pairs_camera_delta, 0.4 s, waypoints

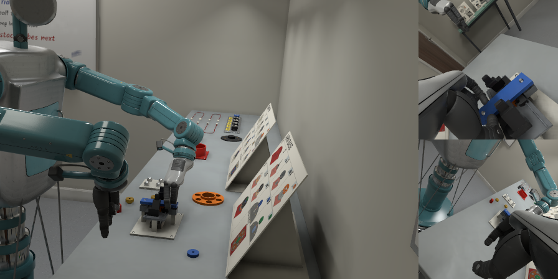R -209 174 848, -7 97 25, -7 -25 96, 20, tips 15 22 124, 15 72 126, 7 43 74. L -108 189 1165, -10 97 23, 12 -22 97, 12, tips 18 -28 107, 18 -65 108, 6 -45 63. Base. Camera 533, 7 -97 -24

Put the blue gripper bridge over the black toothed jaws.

R: grip=-1 thumb thumb_x=+0 thumb_y=+0 thumb_z=+0 index index_x=+0 index_y=+0 index_z=+0 middle middle_x=+0 middle_y=+1 middle_z=+0 | L: position x=+0 y=+6 z=+2 grip=-12 thumb thumb_x=+0 thumb_y=-4 thumb_z=-3 index index_x=+1 index_y=+7 index_z=-3 middle middle_x=+0 middle_y=+0 middle_z=+0 | base forward=+0 left=+0 turn_left=+0.0
